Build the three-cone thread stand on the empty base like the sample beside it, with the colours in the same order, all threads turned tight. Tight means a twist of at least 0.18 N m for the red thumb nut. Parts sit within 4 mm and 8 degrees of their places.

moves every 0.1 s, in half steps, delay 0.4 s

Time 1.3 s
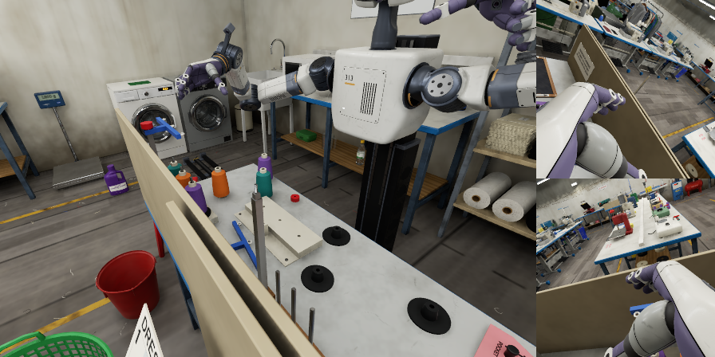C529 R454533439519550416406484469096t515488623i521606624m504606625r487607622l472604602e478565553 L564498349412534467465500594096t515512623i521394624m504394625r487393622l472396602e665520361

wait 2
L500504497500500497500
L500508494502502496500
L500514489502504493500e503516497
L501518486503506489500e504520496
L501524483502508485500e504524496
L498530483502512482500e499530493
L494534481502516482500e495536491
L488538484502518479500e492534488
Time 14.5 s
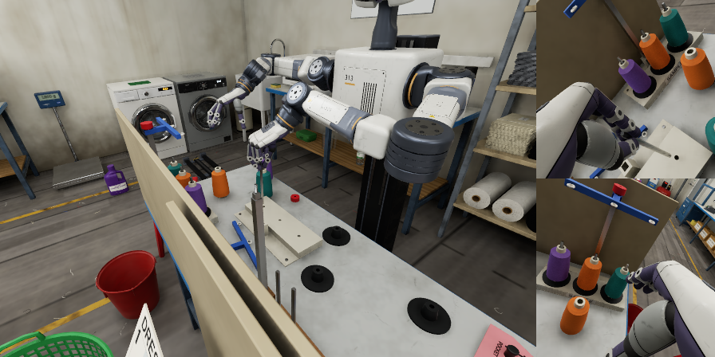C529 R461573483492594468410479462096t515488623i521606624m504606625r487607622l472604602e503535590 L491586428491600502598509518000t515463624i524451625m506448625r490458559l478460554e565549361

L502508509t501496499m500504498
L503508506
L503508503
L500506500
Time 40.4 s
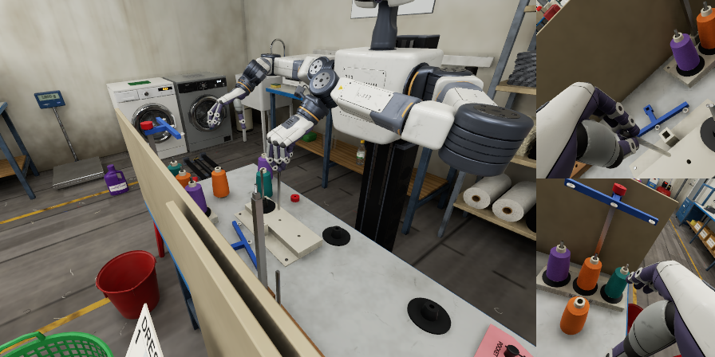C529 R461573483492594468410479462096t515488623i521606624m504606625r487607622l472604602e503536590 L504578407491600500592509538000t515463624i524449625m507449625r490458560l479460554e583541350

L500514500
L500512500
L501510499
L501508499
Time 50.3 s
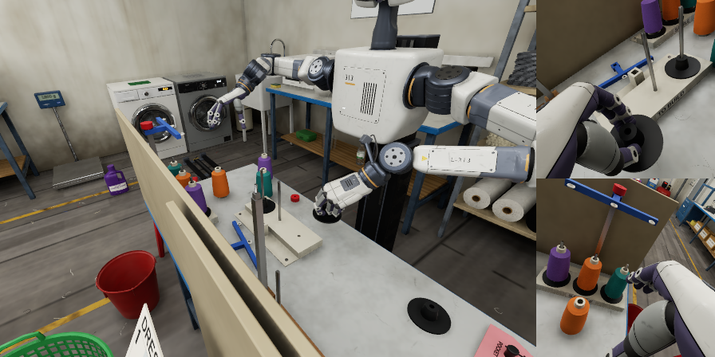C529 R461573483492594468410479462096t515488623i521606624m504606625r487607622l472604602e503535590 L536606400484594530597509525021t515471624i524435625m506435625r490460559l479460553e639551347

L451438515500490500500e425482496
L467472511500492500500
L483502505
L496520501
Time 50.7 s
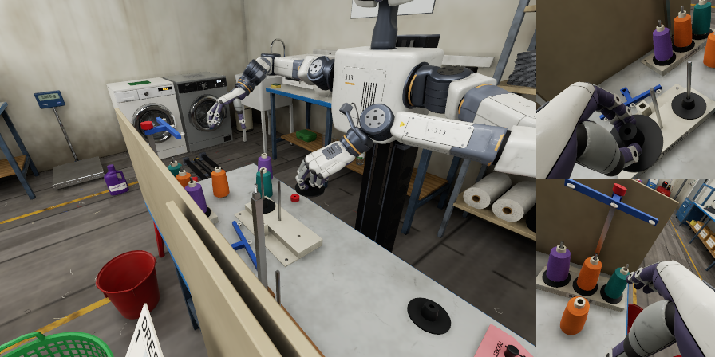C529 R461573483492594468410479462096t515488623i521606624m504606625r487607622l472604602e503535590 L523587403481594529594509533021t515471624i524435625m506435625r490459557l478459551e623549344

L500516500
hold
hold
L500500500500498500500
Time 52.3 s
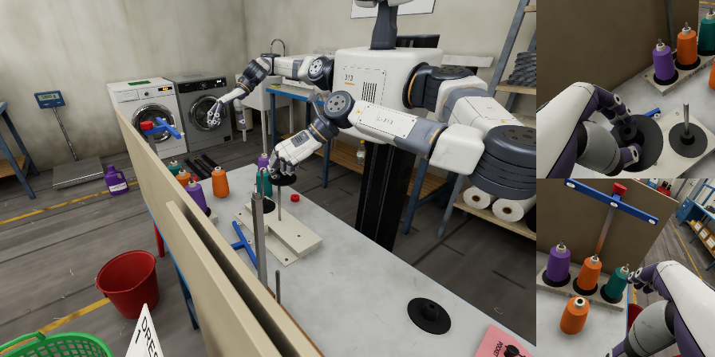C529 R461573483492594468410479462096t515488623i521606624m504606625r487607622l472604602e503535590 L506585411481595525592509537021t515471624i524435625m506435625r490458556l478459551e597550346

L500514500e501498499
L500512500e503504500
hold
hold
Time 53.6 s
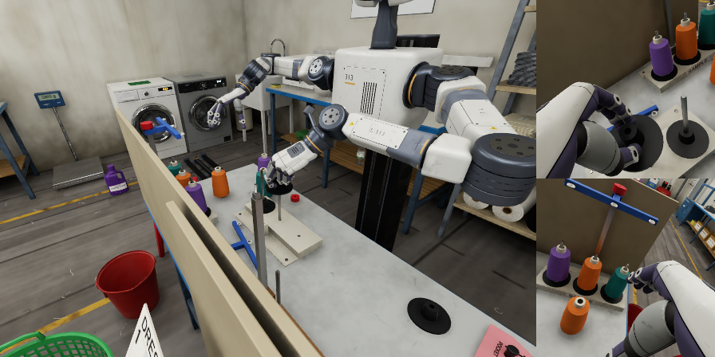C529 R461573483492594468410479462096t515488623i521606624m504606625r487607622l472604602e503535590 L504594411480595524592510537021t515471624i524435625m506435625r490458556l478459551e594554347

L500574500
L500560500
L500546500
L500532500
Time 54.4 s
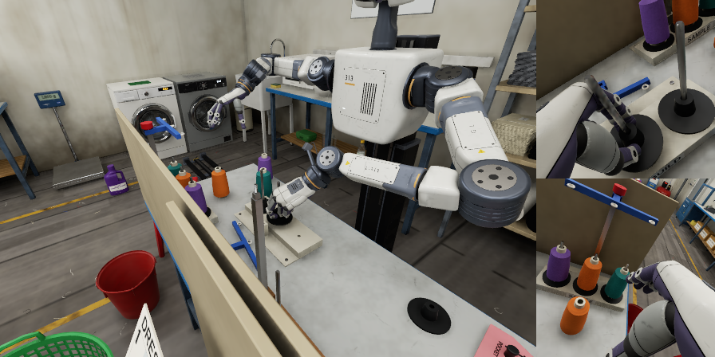C529 R461573483492594468410479462096t515488623i521606624m504606625r487607622l472604602e503535590 L504619411480595525592510537021t515471624i524435625m506435625r490457556l478459551e597568351

hold
Lt501490498i499505499m499505498
Lt500497499i500502499m500502499
Lt500501500i500499500m500499500
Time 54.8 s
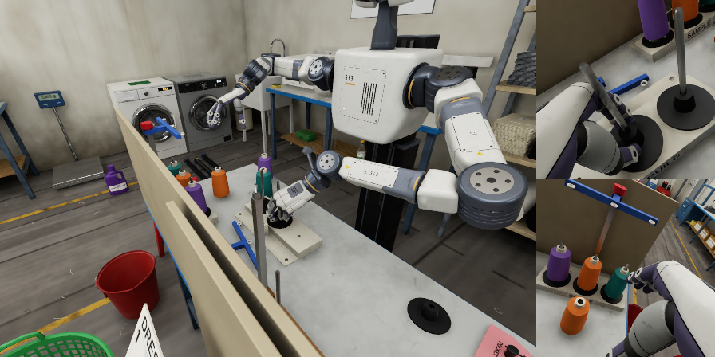C529 R461573483492594468410479462096t515488623i521606624m504606625r487607622l472604602e503535590 L504622411480595525592510537021t515471624i524435625m506435625r490457556l478459551e597570351

Lt500503500i500497500m501497500
Lt500505500i500495500m500495500
Lt500510500i500491500m500490500r500501502l500501501
Lt500510500i500494500m500493500r500502506l500502505
Lt500509500r500501504l500501504
Lt500507500r500501503l500501503
Lr500500502l501500502
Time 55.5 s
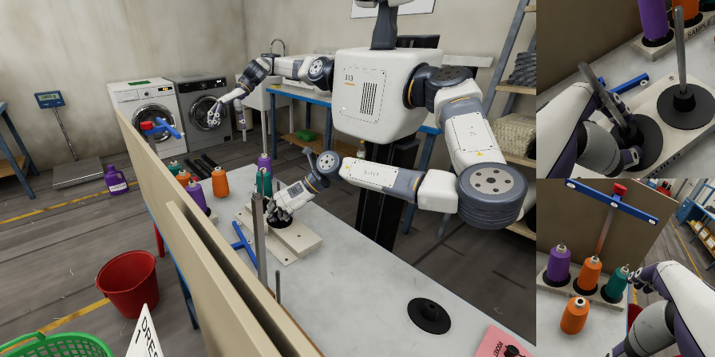C529 R461573483492594468410479462096t515488623i521606624m504606625r487607622l472604602e503536590 L504622411480595525592510537028t515474624i524431625m506431625r490457556l478459551e597570351

L501498499
L505478493t500502500r500500502l501500502
L510452485r500500502l500500502e510464485
L518428467496500498500t500497500r500500502
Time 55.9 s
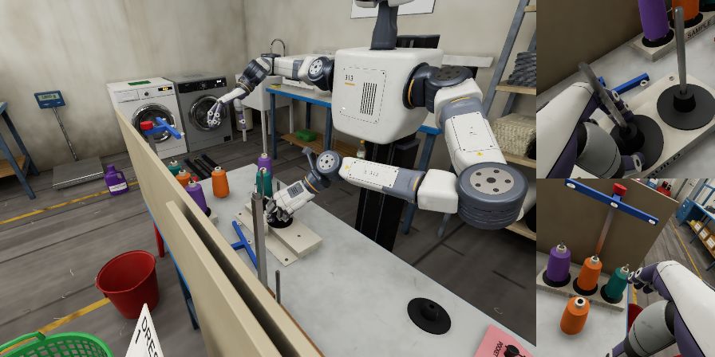C529 R461573483492594468410479462096t515488623i521606624m504606625r487607622l472604602e503535590 L504622411480595525592510537042t515483624i524426625m506425625r490459561l478460555e597570351

L525418447493500495500t500496500r500500502l500500502
L530422423490498495500
L532436408490498495500r500501501
L534452395490500495500r500501501e583444483
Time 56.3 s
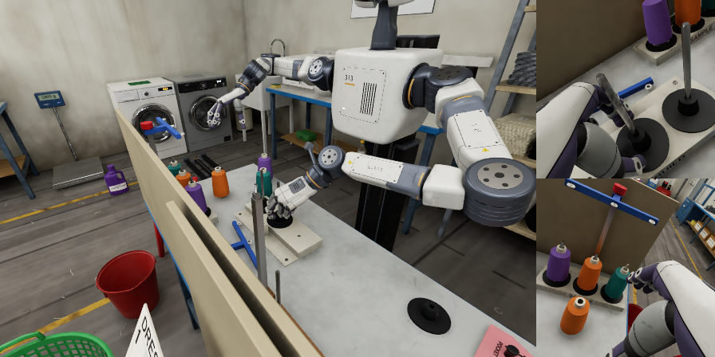C529 R461573483492594468410479462096t515488623i521606624m504606625r487607622l472604602e503536590 L506616409480595525592510537045t515485624i524426625m506425625r490459564l478461558e599567350

L530460391492500497500e577448492
L521464388492498497500
L513466387490498495500
L499468387490500495500
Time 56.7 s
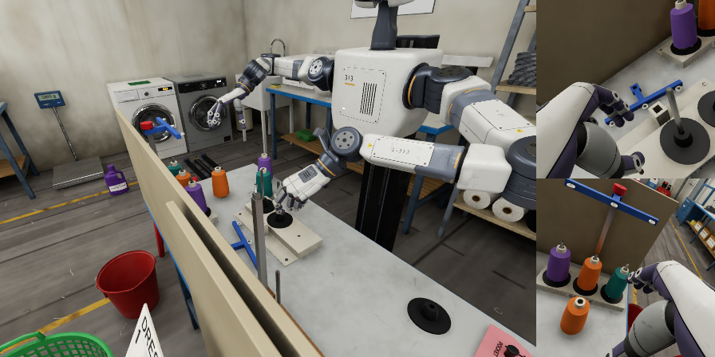C529 R461573483492594468410479462096t515488623i521606624m504606625r487607622l472604602e503536590 L512602394483597518592509537041t515481624i524426625m506425625r490460565l478461559e609555345

L485468386490500495500
L470468388490498495500
L460468392490498495500
L452470395490498495500e456484497
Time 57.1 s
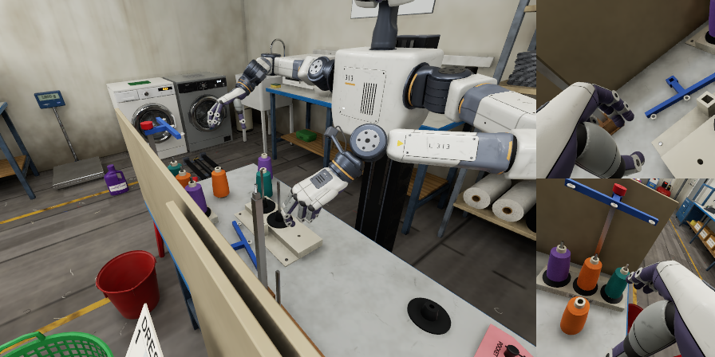C529 R461573483492594468410479462096t515488623i521606624m504606625r487607622l472604602e503535590 L516595371485598512592509537041t515481624i524426625m506425625r490460566l478461559e622546344

L449474400492500497500e452486498
L454484412492500497500e450492499
L462500429492498497500e457500501
L475522458493498498500e472508502
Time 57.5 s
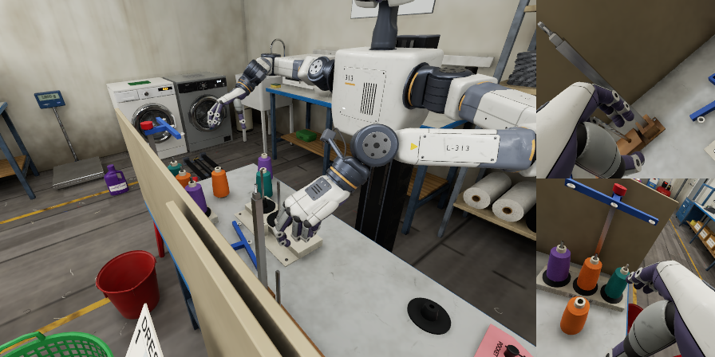C529 R461573483492594468410479462096t515488623i521606624m504606625r487607622l472604602e503535590 L510589349488599506592509538041t515481624i524426625m506425625r490460566l478461559e621543344

Re500506500 L487540482e484512501
L494550497
L497544500
L497526500
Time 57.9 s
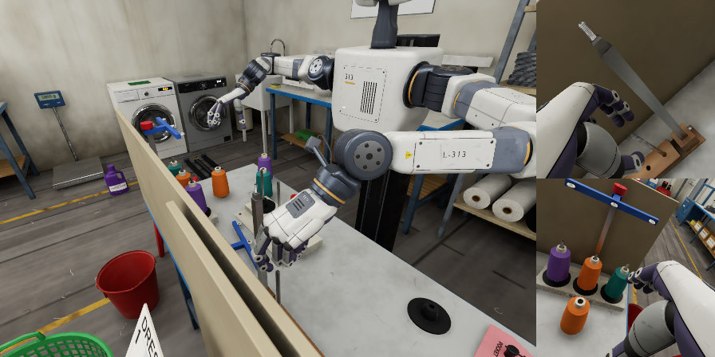C529 R461573483492594468410479462096t515488623i521606624m504606625r487607622l472604602e503535590 L501587333491600501592508538041t515481624i524426625m506425625r490460566l478461559e612541343

hold
hold
hold
Lt500496500i500505500m500505500
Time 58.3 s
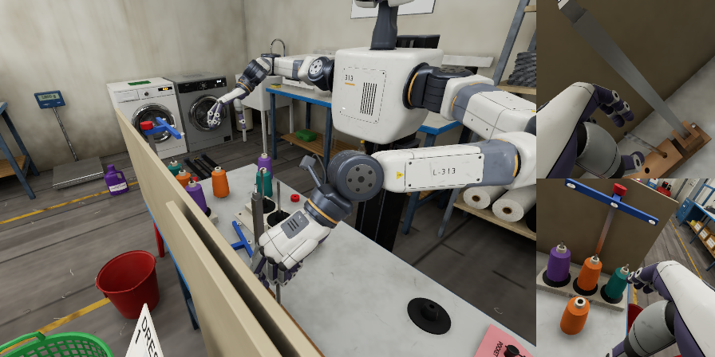C529 R461573483492594468410479462096t515488623i521606624m504606625r487607622l472604602e503536590 L500595332491600500592508538041t515481624i524426625m506425625r490460566l478461559e610544344

hold
Lt500496500i500505500
Lt500496500i500505500m500505500
Li500505500
Lt500497500i500505500m500505500
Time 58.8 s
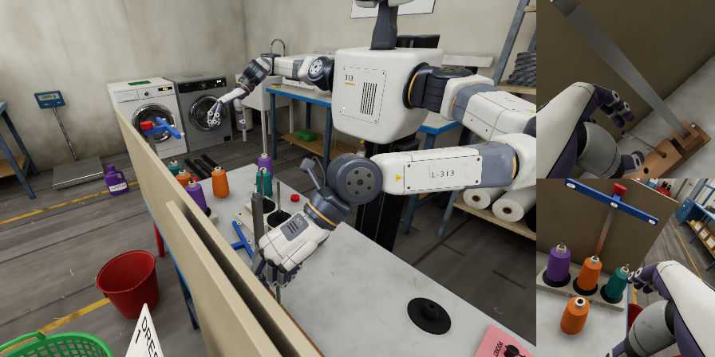C529 R461573483492594468410479462096t515488623i521606624m504606625r487607622l472604602e503535590 L500596332491600500592509538037t515480624i524428625m506428625r490460566l478461559e610545344

Lt500496500i500505500m500505500
Li500505500m500505500
Lt500496500i500505500m500505500
Lt500496500i500506500m500505500
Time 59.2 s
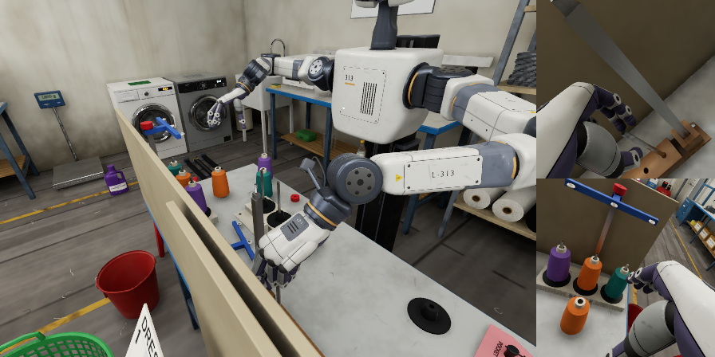C529 R461573483492594468410479462096t515488623i521606624m504606625r487607622l472604602e503535590 L500596332491600500592509538027t515475624i524434625m506433625r490460566l478461559e610545344

Lt500496500i500506500m500505500
Lt500496500i500506500m500505500
Lt500496500i499506500m500505500
Lt499496500i499505500m500505500
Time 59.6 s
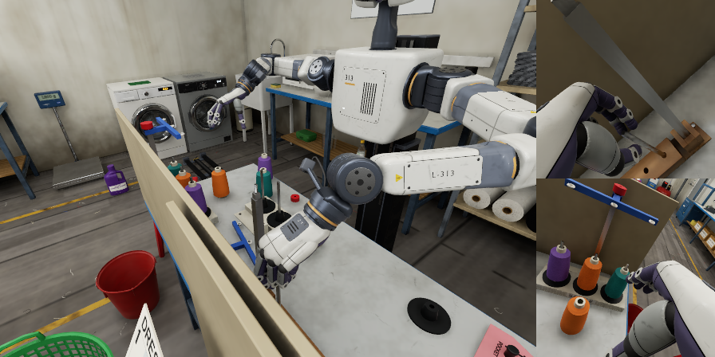C529 R461573483492594468410479462096t515488623i521606624m504606625r487607622l472604602e503535590 L500596332491600500592509538017t515471624i524440626m506439625r490460566l478461559e610545344

Lt499496500m500505500
Lt500495500
Lt500499500i500502499m500501500
Lt501496499i500505499m500502499r500499499l501500499
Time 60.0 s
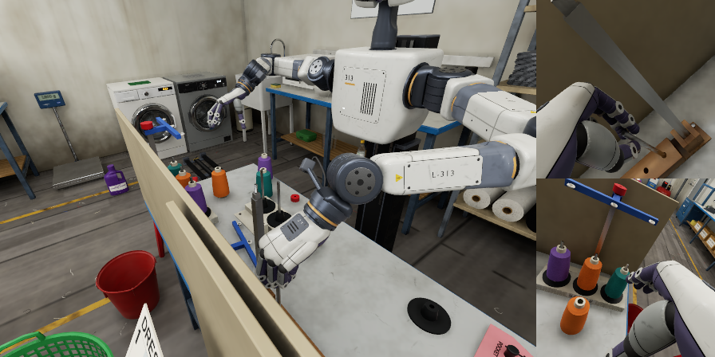C529 R461573483492594468410479462096t515488623i521606624m504606625r487607622l472604602e503535590 L500596332491600500592509538006t516467624i524447626m506445625r490460566l478461559e610545344

L500502500t500495498r500500497l501500498
Lt500494498m499503498l501500497
Lr500500497
Lt501495499l500500498
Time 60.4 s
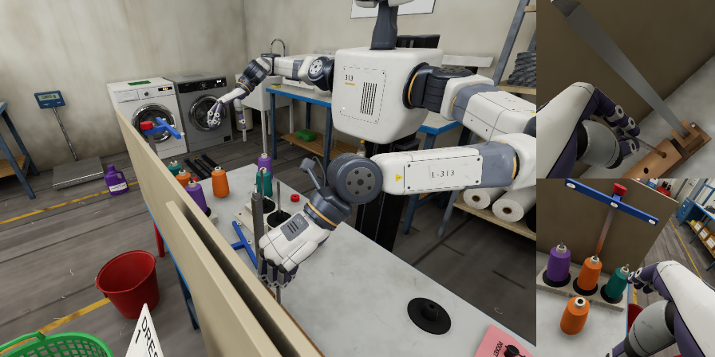C529 R461573483492594468410479462096t515488623i521606624m504606625r487607622l472604602e503535590 L500596332491600500592509538001t515465625i524449626m507448626r490460566l478461559e610545344

L500490500r500499498l500499498
L500472500
L500454500
L499446501
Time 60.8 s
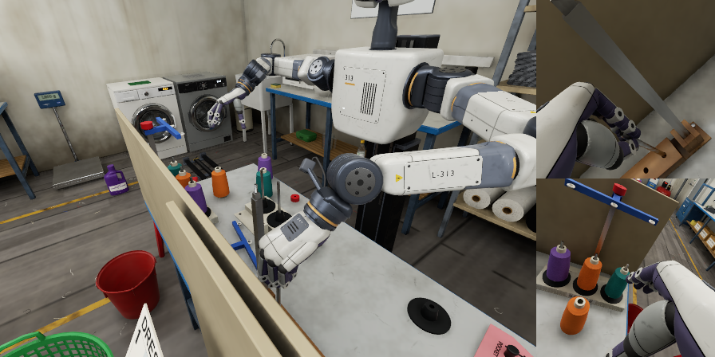C529 R461573483492594468410479462096t515488623i521606624m504606625r487607622l472604602e503535590 L500596332491600500592509538000t514464624i524453625m506449625r490460563l479461557e610545344

L507448507500502500500
L519458521500504500500
L537466540500506500500i499501500r500499499
L553474560500508500500t500495498i499502499m500503499e555484498
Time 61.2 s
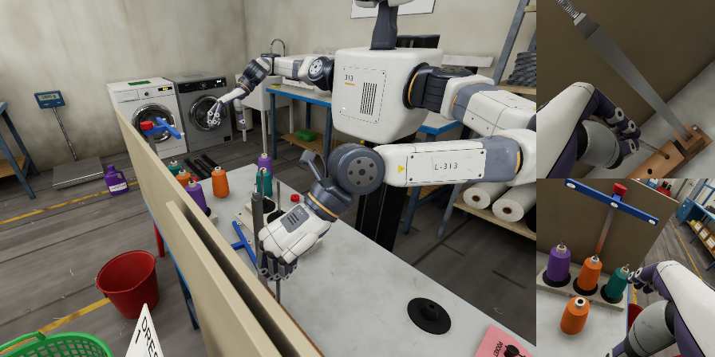C529 R461573483492594468410479462096t515488623i521606624m504606625r487607622l472604602e503535590 L500590332491600500592509538000t515464624i524453625m506449625r490459561l479459555e610543344

L564480575500508500500
L566484583500510500500l500500499
L559488590501510499500
L547488598501510499500
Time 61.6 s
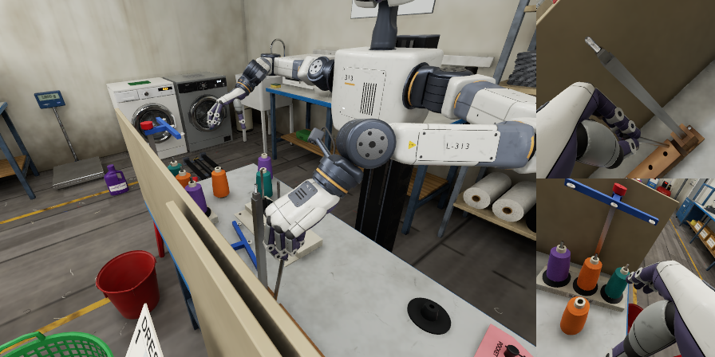C529 R461573483492594468410479462096t515488623i521606624m504606625r487607622l472604602e503535590 L504582337491600500593509535000t515463624i523453625m506449625r490459561l479459555e613541343

L530488606501510499500
L511488607500510500500
L496488607500510500500e459492497
L486490608501510499500e444490495
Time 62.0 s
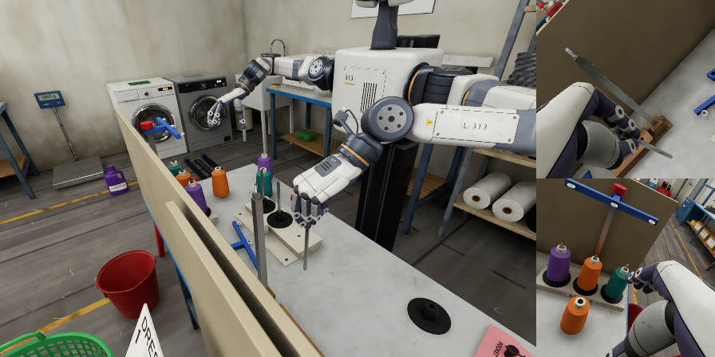C529 R461573483492594468410479462096t515488623i521606624m504606625r487607622l472604602e503535590 L517579354490600501595509529000t515463624i523453624m506449625r490458560l479459554e625539344

L481498600501510499500e436492496
L483508584501508499500e439498499
L488518558500506500500e455504501
L495526530
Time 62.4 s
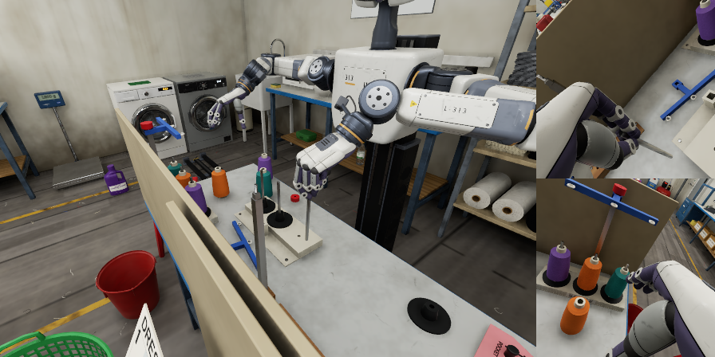C529 R461573483492594468410479462096t515488623i521606624m504606625r487607622l472604602e503535590 L519577375490600501597509523000t515463624i523453624m506449625r490458560l479460554e623538344

L500530508
L501526501
L500518500
L500514500
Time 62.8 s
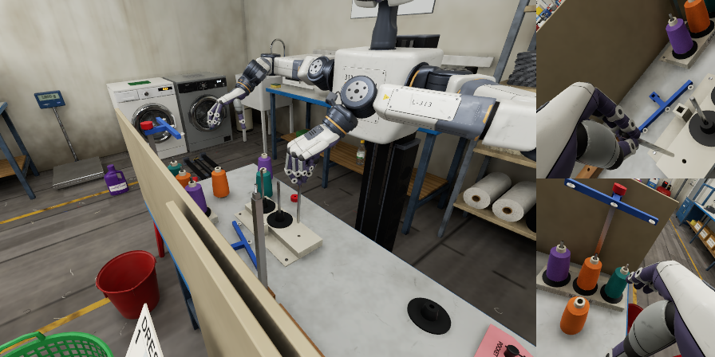C529 R461573483492594468410479462096t515488623i521606624m504606625r487607622l472604602e503535590 L516579390491600501598509518000t515463624i523453624m506449625r490458560l479460554e612537343

L500512500
L500512500
L500510500
L500508500
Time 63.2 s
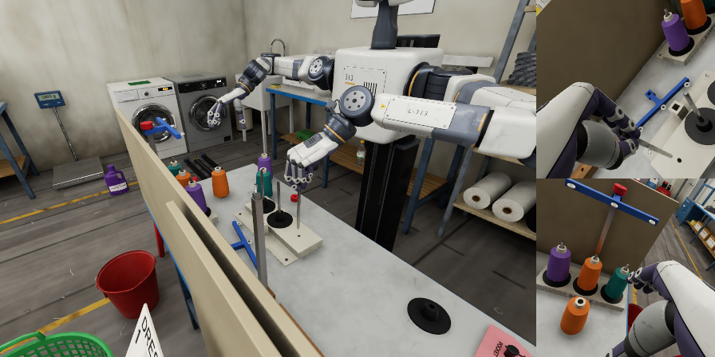C529 R461573483492594468410479462096t515488623i521606624m504606625r487607622l472604602e503535590 L516583390491600502598509518000t515463624i523453624m506449625r490458560l479460554e611540343

L500506500
L500506500
L500504500
L500504500
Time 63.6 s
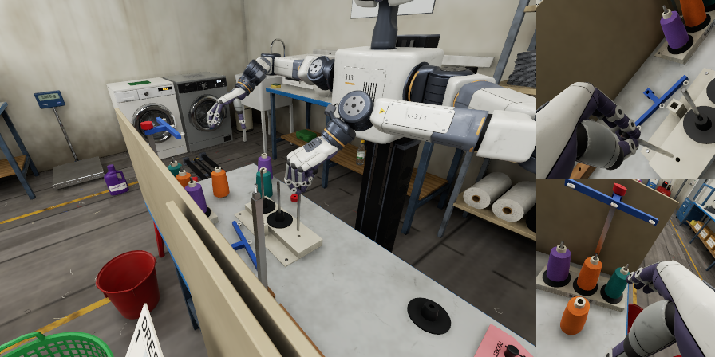C529 R461573483492594468410479462096t515488623i521606624m504606625r487607622l472604602e503535590 L516585390491600502598509518000t515463624i523453624m506449625r490458560l479460554e611541343

hold
hold
hold
L500502500
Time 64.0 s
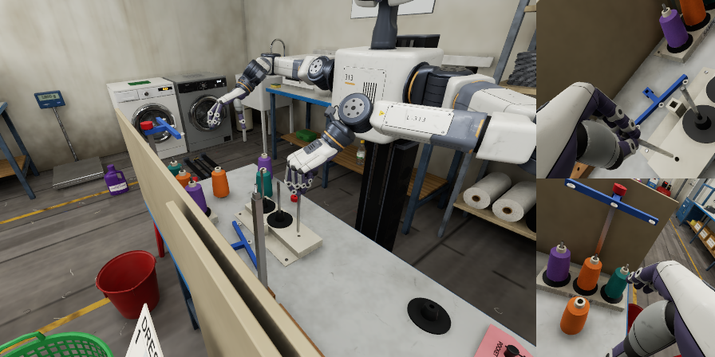C529 R461573483492594468410479462096t515488623i521606624m504606625r487607622l472604602e503535590 L516587390491600502598509518000t515463624i523453624m506449625r490458560l479460554e611542343

L501506501
L503508503
L504508504
L503506503
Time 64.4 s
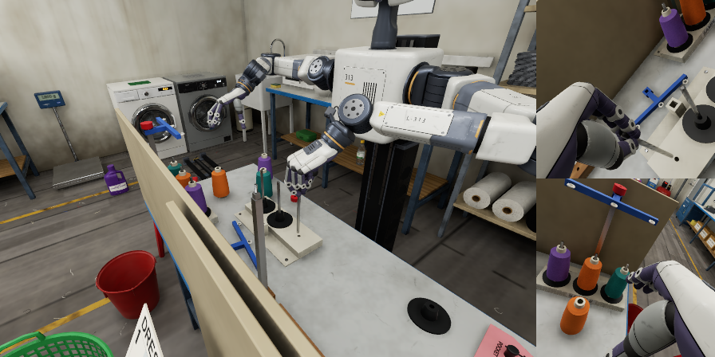C529 R461573483492594468410479462096t515488623i521606624m504606625r487607622l472604602e503535590 L516587390491600502598509518000t515463624i523453624m506449625r490458560l479460554e611542343

L504508502
L501508501
L501508501
hold
